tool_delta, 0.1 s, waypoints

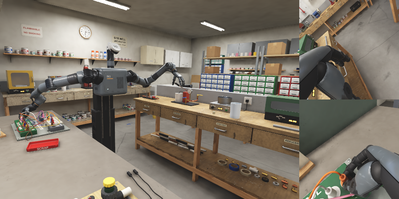R -1120 438 1471, 4 66 -75, -94 27 19, 0, tips 14 35 123, 24 57 125, 6 45 64, -14 43 56. L 299 145 1833, 0 100 0, -68 0 74, 96, tips 17 13 122, 29 -106 123, 6 -107 125, -18 -107 121. Base. Camera 503, 0 17 99, 100 -2 0

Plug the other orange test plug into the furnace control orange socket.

R498500504500500500501t502498500i500502500m500498508r500497507 L500500500 B500500500
